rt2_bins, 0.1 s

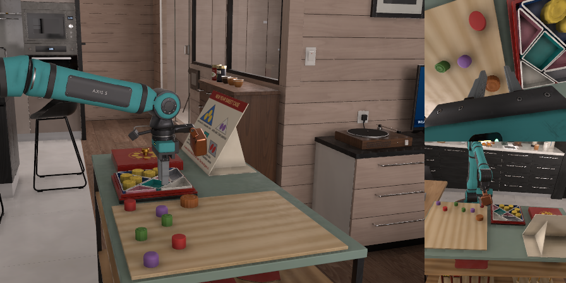R 663 264 91, 0 1 -100, -20 98 1, 39. Camera 666 -1063 512, 10 97 -23, 99 -10 1

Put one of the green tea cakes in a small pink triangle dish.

0 129 107 127 128 128 128 165
